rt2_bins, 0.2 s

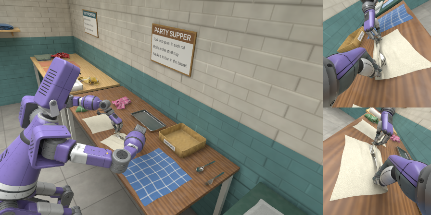R 571 -78 26, 1 3 -100, 27 96 3, 0, tips 13 43 125, 21 49 125, 4 50 126, -13 47 122. L 548 127 37, 1 -3 -100, -46 89 -3, 0, tips 11 -42 125, 22 -50 126, 3 -48 126, -12 -47 122. Base. Camera -7 -1060 937, 57 68 -46, 79 -61 7

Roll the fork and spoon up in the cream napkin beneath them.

0 127 126 128 128 128 128 249 127 115 130 129 141 131 128 138 129 128 137 128 127 130 128 128 128 128 255 128 143 131 129 114 131 128 118 129 127 119 128 128 128 128
